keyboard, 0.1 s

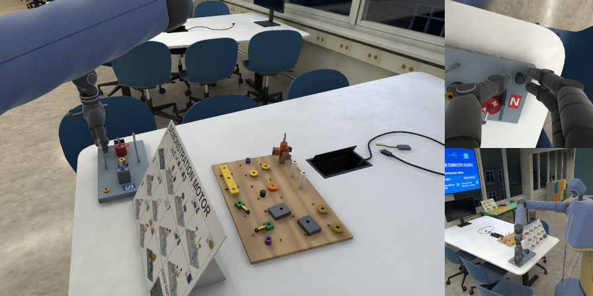R -446 597 917, -2 100 4, -49 -5 87, 26, tips 0 -25 177, 15 23 178, -15 24 178. Base. Camera 650, 0 56 83, 100 1 0

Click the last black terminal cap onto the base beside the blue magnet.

> r5
